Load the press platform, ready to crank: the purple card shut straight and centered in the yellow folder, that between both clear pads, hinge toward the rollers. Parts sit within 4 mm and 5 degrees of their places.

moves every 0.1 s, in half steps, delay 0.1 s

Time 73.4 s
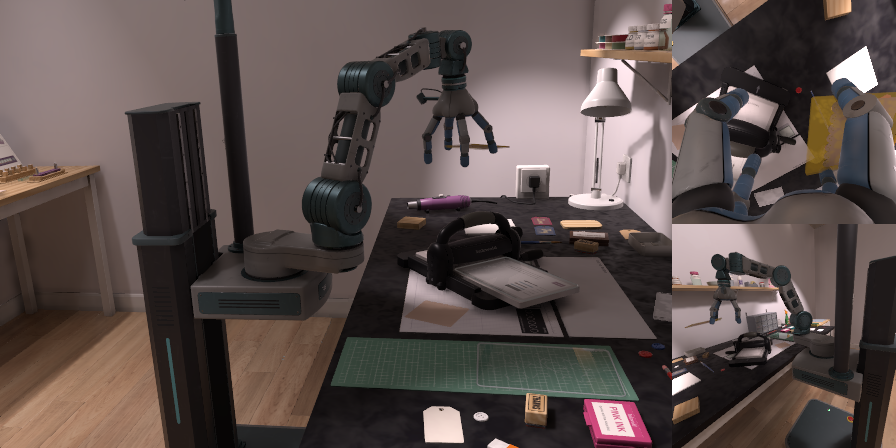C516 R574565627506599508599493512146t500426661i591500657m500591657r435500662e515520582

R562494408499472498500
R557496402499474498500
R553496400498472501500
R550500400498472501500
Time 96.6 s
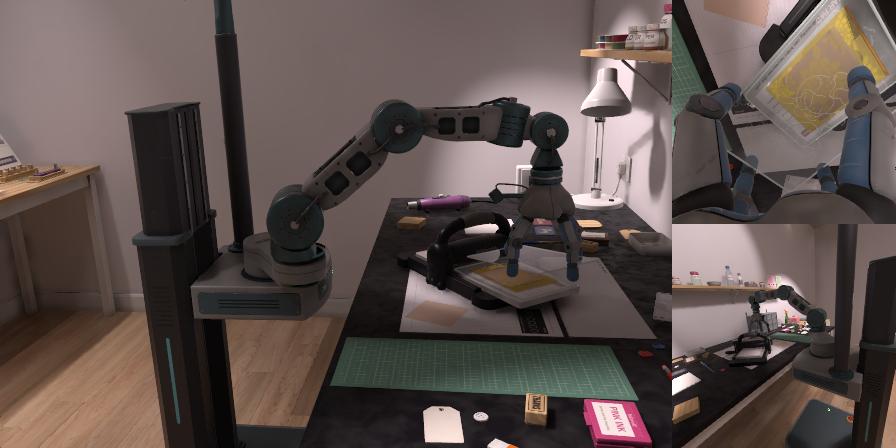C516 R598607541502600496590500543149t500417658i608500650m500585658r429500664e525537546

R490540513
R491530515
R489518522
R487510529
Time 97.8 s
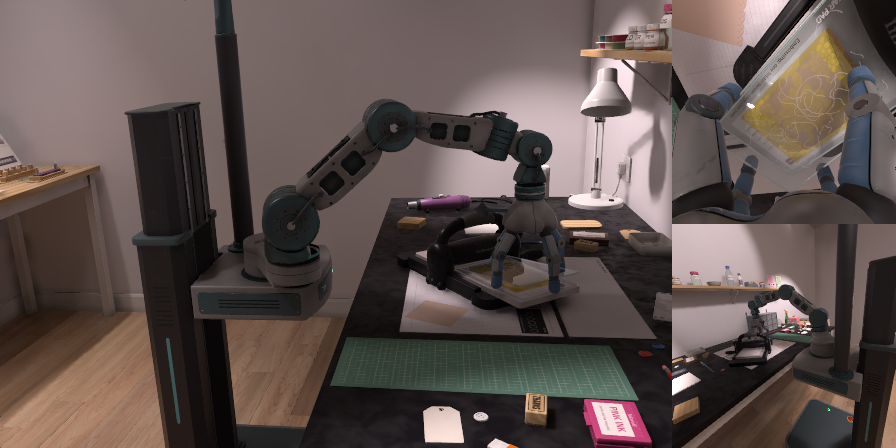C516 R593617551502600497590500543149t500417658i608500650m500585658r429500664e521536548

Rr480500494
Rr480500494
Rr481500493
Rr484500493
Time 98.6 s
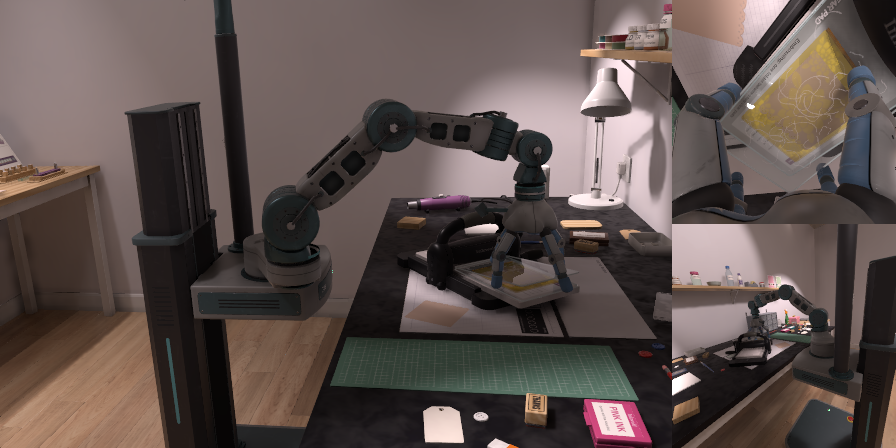C516 R593617551501600497590500543149t500417658i608500650m500585658r394500652e521536548

R500506500504502502500t500518503m500469503r498500499
R502510499508502504500t500499500m500499500r502500501
R500508497507500502500t500498500m500502500e507514486
R500502500t500496500m500504500
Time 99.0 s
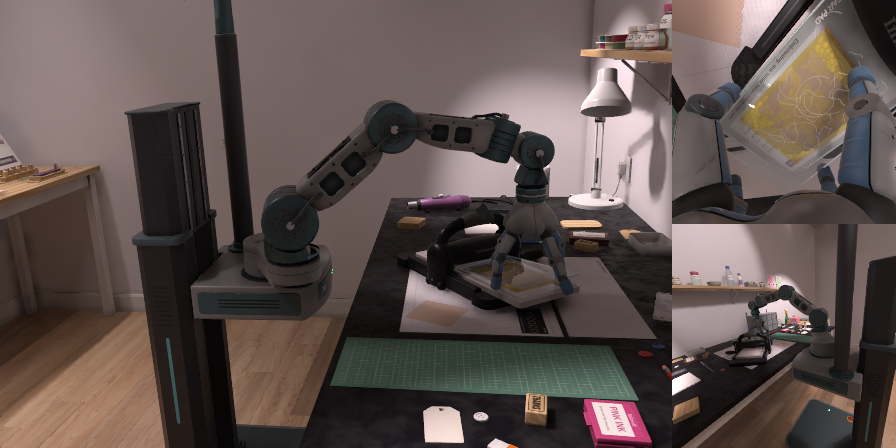C516 R593618551500600500591500542152t500415658i608500650m500587657r393500652e522538546

Rt500497501m500503501
R500496500t500497500i502500499r498500499
R500474497t500498500i509500494m500501500r490500493
R503448495t500498500i512500491r489500492
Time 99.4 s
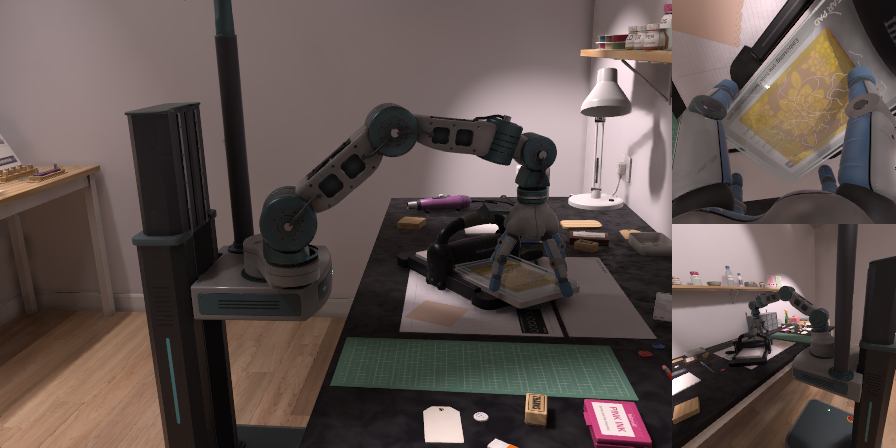C516 R593617551500600501591500542160t500411658i609500650m500590658r393500652e522538546

R505432491t500498500i511500491
R505432488i508500493r490500492
R504456489i505500496r492500493
R502484496
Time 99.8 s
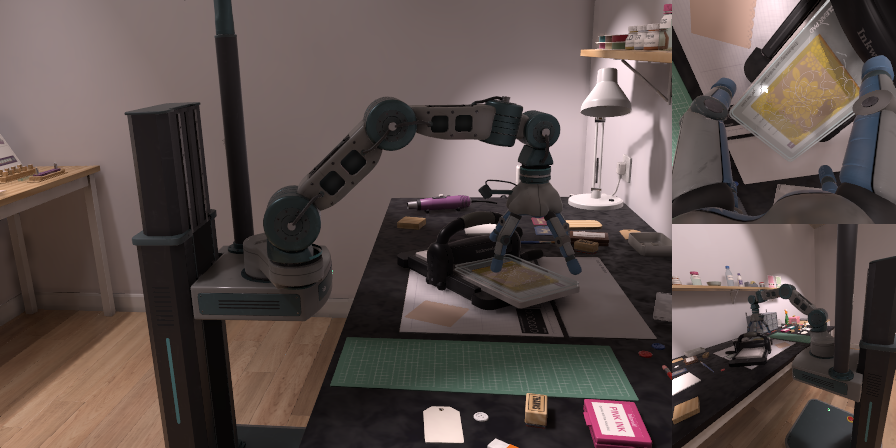C516 R594604548501600501591499542160t500409658i622500640m500590658r381500642e522534546

Rr497500497
Ri501500499
hold
hold
R479466478497500490500
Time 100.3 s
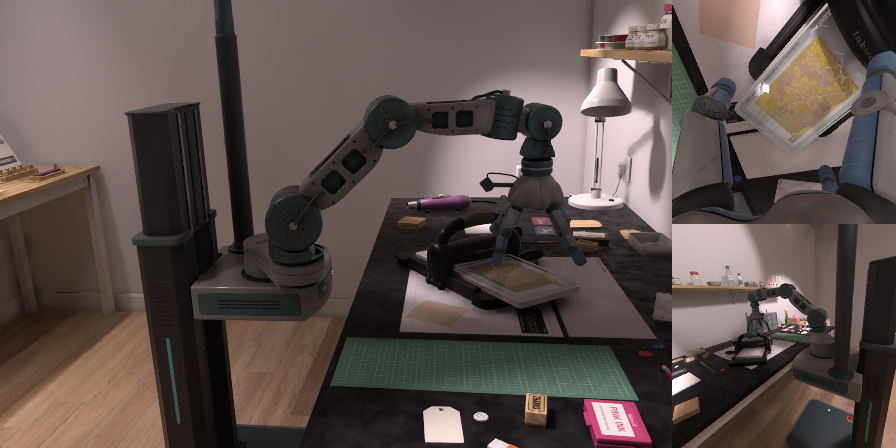C516 R594603548500600501591500542160t500409658i624500638m500590658r376500639e522534546

R460434455494500477500
R445416442491500464500
R446422443489500458500
R448420449489500455500
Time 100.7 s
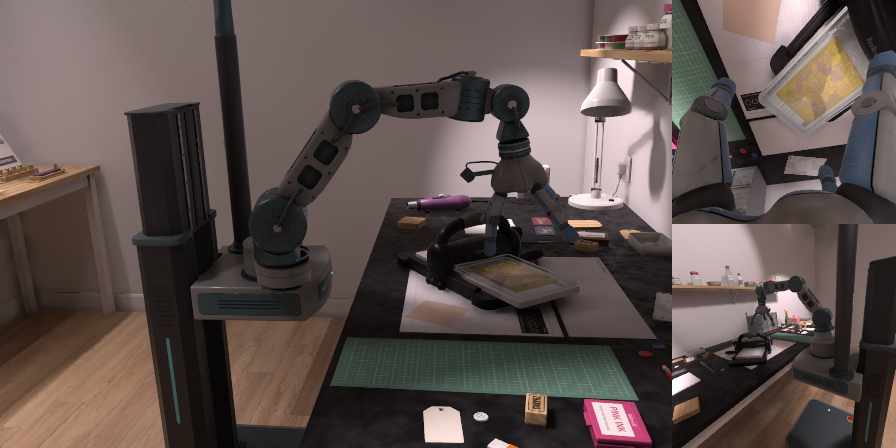C516 R585588537524597495588481543160t500409658i624500638m500590658r376500639e497523542

R452416451489500455500
R458418455489502458500
R464428462491502464500
R478456479495500478500
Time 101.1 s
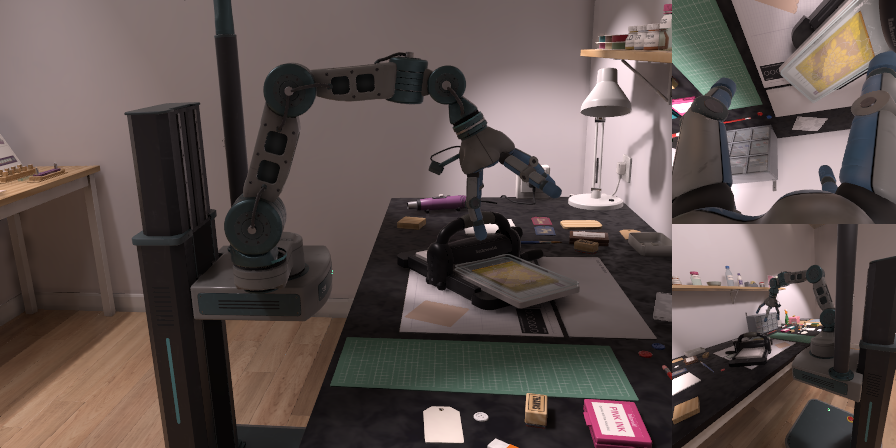C516 R577571528552584487579458545160t500409658i624500638m500590658r376500639e471516541

R492484494
R503500500
R503500500500500500500
R500500500
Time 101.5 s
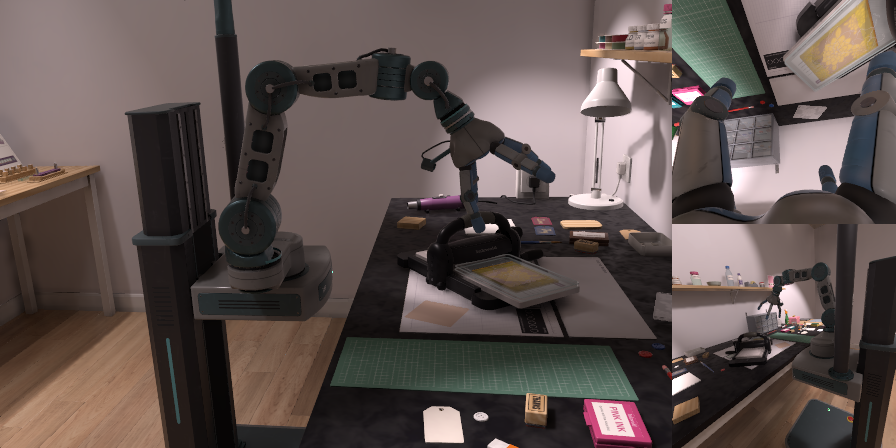C516 R576569527555582487577455545160t500409658i624500638m500590658r376500639e468515541

hold
hold
hold
hold
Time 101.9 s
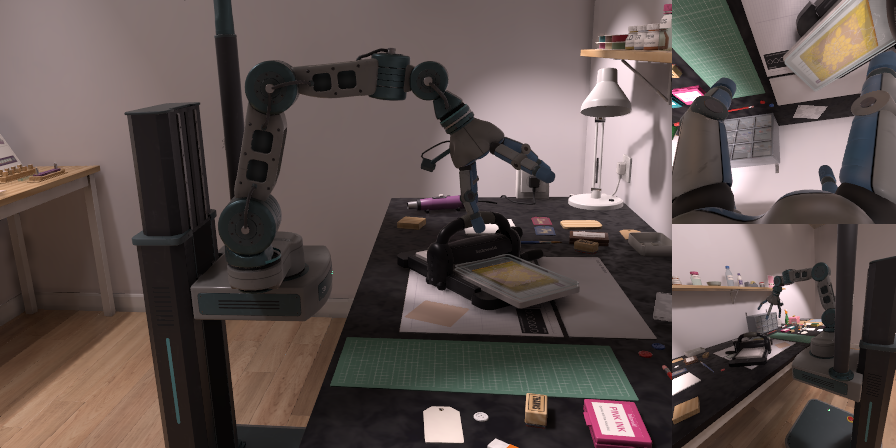C516 R576569527555582487577455545160t500409658i624500638m500590658r376500639e468515541

hold
hold
hold
hold
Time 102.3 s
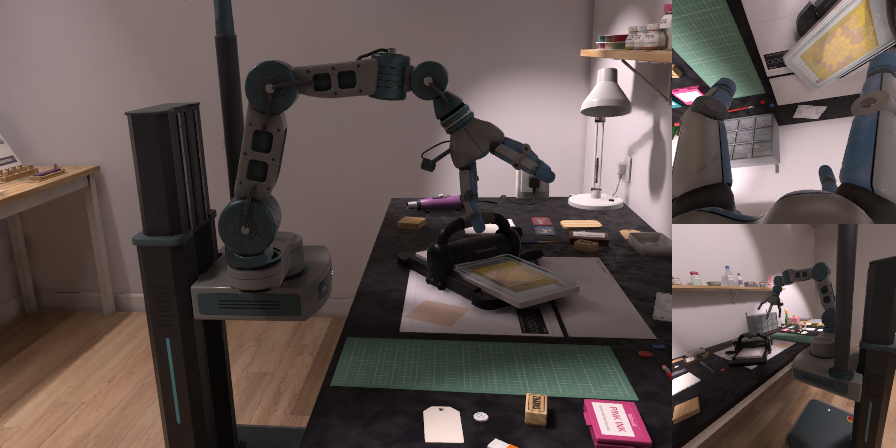C516 R576569527555582487577455545160t500409658i624500638m500590658r376500639e468515541

done
